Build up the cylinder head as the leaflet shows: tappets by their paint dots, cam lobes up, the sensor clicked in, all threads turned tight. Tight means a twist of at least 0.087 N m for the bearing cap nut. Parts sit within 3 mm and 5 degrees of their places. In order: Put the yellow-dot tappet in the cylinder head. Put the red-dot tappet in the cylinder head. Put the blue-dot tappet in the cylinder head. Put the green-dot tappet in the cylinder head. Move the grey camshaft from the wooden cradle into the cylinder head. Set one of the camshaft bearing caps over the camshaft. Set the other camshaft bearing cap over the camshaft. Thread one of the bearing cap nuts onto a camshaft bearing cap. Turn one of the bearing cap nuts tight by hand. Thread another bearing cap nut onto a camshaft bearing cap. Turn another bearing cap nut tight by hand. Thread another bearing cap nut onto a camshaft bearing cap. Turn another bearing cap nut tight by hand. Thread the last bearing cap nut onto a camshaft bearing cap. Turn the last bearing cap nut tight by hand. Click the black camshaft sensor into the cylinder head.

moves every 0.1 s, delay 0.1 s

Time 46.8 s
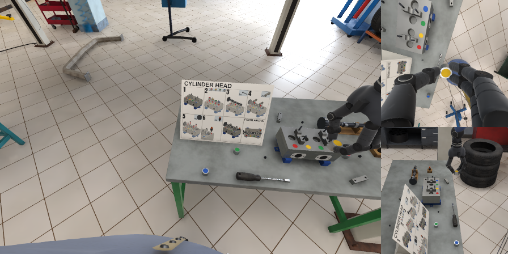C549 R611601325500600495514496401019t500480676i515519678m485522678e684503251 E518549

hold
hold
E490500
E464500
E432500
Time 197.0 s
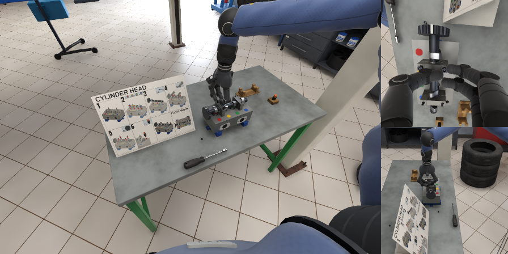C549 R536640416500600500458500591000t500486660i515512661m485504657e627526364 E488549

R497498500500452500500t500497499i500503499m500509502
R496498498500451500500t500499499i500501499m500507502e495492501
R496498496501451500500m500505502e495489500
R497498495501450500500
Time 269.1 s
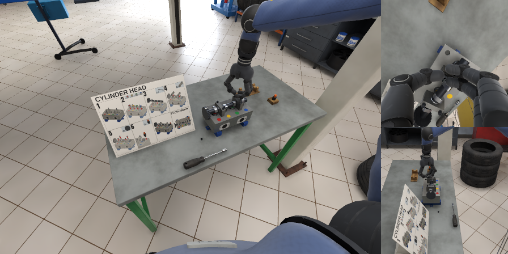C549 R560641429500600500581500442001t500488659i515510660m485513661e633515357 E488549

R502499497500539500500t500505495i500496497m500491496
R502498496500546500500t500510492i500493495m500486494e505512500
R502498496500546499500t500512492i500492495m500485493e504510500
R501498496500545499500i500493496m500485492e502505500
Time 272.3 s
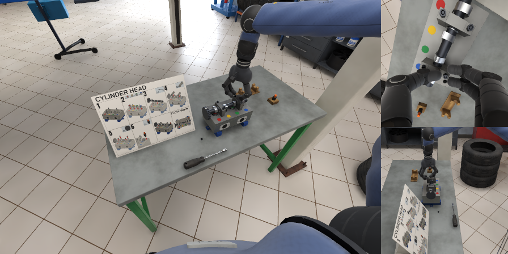C549 R558641424500600500422500563011t500483659i515515660m485517661e639531357 E488549

R502497499500452500500
R503498499500452499500e499495500
R503498500500452499500
R502498501500452500500e498493500
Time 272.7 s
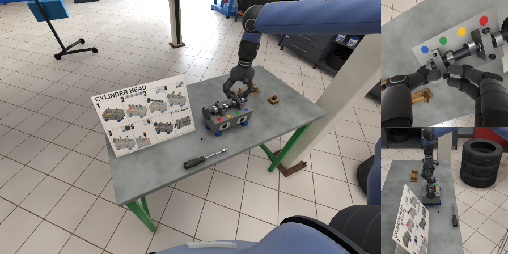C549 R560641424500600500400500496011t500482659i515516660m485516660e639527356 E488549

R502499501500452500500
R502498501501453500500
R501498501501453500500e497492500
R500499502500452500500
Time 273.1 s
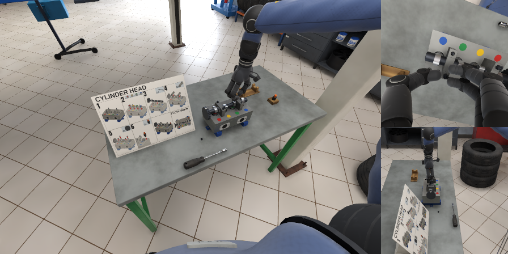C549 R561641425500600500427500431011t500482659i515516660m485516660e639524356 E488549

R500498503500452499500
R499498502500452500500
R498498502500452500500e494492502
R498498502501452500500
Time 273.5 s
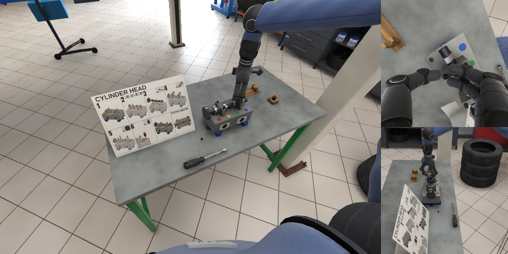C549 R561641427500600500491500400011t500482659i515516660m485516660e637521356 E488549

R498498502501452500500
R497499501500452500500e492491503
R497499501500451499500
R495497501501453500500
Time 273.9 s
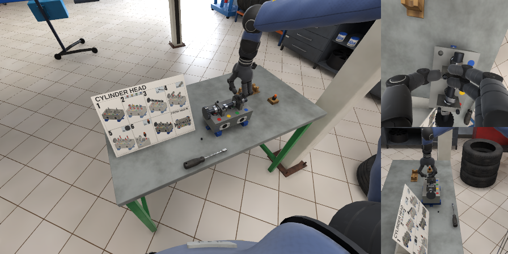C549 R561641428500600500551501414011t500482659i515516660m485516660e634516357 E488549

R497498499500469500500
R499498499500488500500
R499498499
hold
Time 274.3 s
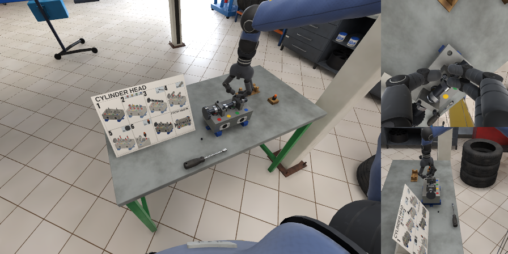C549 R560641428500600500589500454011t500482659i515516660m485516660e632513357 E488549

hold
R499498499500506500500t500504499i500497500m500497500e502510502
R499499499500512500500t500506499i500495500m500495500e505517502
R500500499500511500500
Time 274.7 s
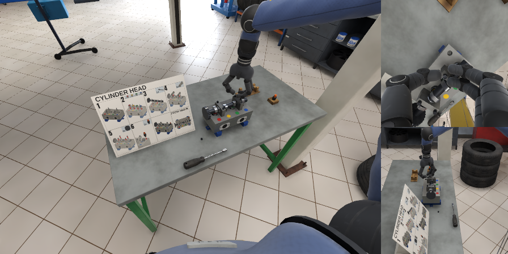C549 R559640429500600500587500451010t500483659i515516660m485516660e632514358 E488549

R500499499500507500500t500504500i500495500m500500499
R499498499500505500500t500503500i500495500m500501499
R499498499500508499500t500503500i500495500
R500498498500524499500t500500499i500499499m500498499
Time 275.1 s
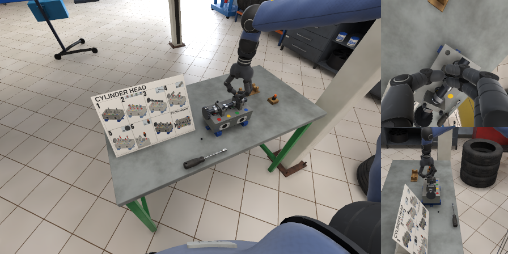C549 R559641429500600500580500440001t500489658i515510660m485515660e634517358 E488549

R502498497500540500500t500505496i500496497m500493497
R503499496501547500500t500510493i500493495m500488495e506508498
R502499496501546500500t500512492i500492495m500487494e503503499
R500498495500545500500t500512492i500493496m500486493e504506499
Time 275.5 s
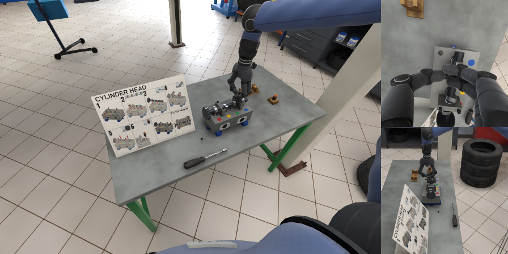C549 R561641428500600501541500409000t500490658i515505658m485515660e636520357 E488549

R500498495500546500500t500512492m500485493e504510500
R499499495500547500500e504511500
R498499495500548500500i500495498e504511500
R498499495500548500500e504512500
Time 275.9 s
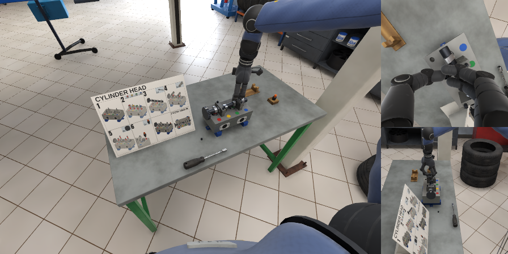C549 R561641427500600501474501403000t500490658i515502656m485515661e638523356 E488549

R497499495500548500500e503509500
R496499496500548500500
R496499497500548500500
R495499497500548500500e502510501
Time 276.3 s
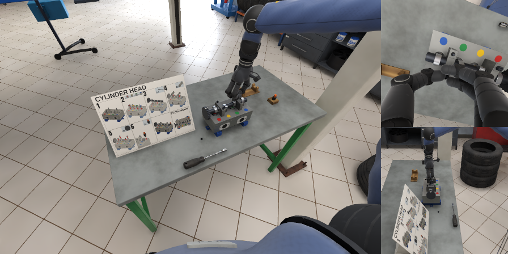C549 R561641425500600501417501445000t500490658i515502657m485515661e639526356 E488549

R495499498500548500500e500508502
R495499499500548500500t500513492m500484492e500509502
R495499500500548500500e500509502
R495499500500548500500e498508503
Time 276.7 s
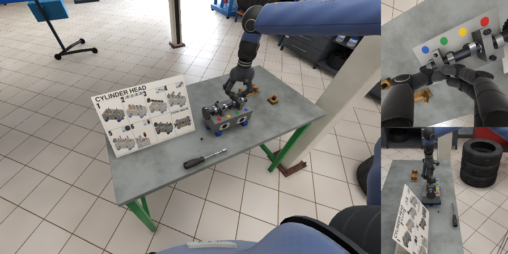C549 R559641424500600501401500513000t500490658i515502657m485515661e639529357 E488549

R495499501500548500500e498508503
R495499502500548500500e498508503
R496499502500548500500e498508503
R497499503500548500500e498508503
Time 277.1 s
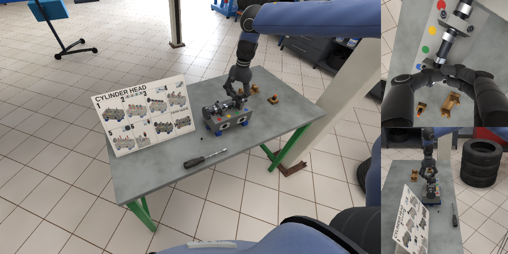C549 R558640424500600500434500575000t500490658i515502657m485515661e639532358 E488549

R497499503500548500500t500508495i500497498m500490495
R498499503501548500500t500501499i500499499m500498499
R499499503501543500500t500499500i500501500m500501500e500506501
R500499501500511501500t500497500i500503500m500503500
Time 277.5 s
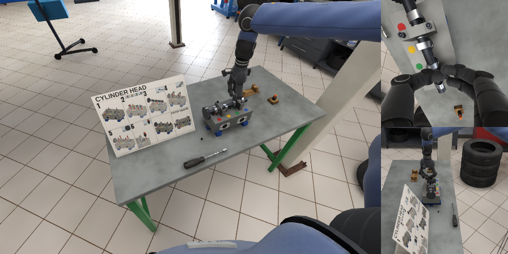C549 R557641426501600500500500600000t500490659i515502657m485515661e638535359 E488549

R500499497500473500500t500496500i500504500m500505500
R501498495500455500500t500494500i500511501m500505500
R501498495500452500500i500511502m500501499e500494499
R501498496500452500500i500509502m500498499e501492498
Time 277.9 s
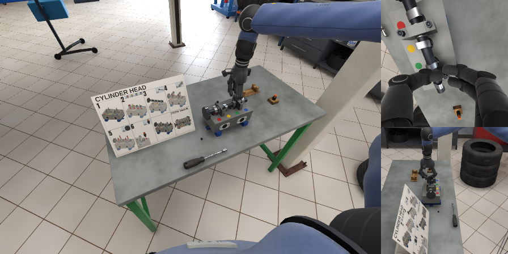C549 R557641425500600500480500598004t500486659i515506657m485519661e639535358 E488549

R501498497500451500500i500505502m500497499e500494499
R502498497500452500500
R503498497500452500500
R503499498500452500500e500495499
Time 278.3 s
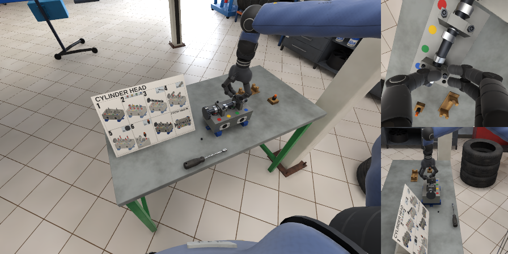C549 R558641424500600500420500561011t500483659i515515660m485517660e639531357 E488549

R503499499500452500500
R502498500501452500500
R502498500501452499500e500495499
R502498500500452499500
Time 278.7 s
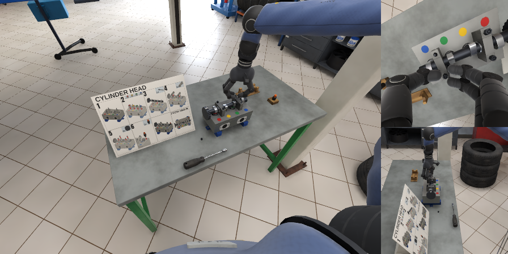C549 R559641424500600500400500494011t500483659i515516660m485517660e640529356 E488549

R502498501500452499500e497494501
R502498502500453500500
R501498502500452500500e498493500
R501498502500452500500
